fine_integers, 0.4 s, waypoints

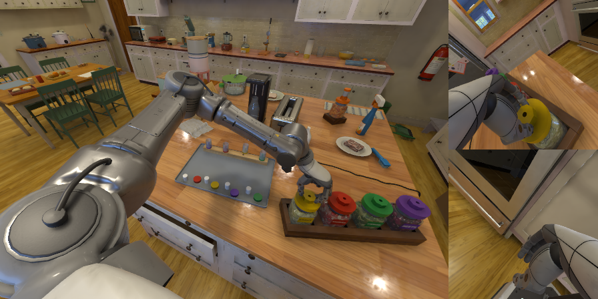R -20 -319 472, 0 1 -100, -93 -37 0, 30, tips 15 28 134, 25 74 135, 6 74 135, -11 74 131. L 591 14 1085, 0 1 -100, -19 98 1, 30, tips 15 -29 134, 26 -76 135, 6 -74 135, -11 -45 61. Base. Head 35 40. Camera 124 48 1602, 63 44 -64, 57 -82 0
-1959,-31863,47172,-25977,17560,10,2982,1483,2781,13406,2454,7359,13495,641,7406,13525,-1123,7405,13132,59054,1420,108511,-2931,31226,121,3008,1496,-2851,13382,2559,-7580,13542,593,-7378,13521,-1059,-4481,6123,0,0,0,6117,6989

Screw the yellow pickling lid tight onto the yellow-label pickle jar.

-1957,-31850,47170,-25980,17559,-11,2968,1462,2757,13409,2473,7360,13457,638,7410,13522,-1125,7402,13135,58952,1363,108440,7643,30489,148,1511,1797,-6754,11782,2281,-5285,12839,539,-5218,12613,-1059,-4681,6023,-4,-6,4,6110,6989
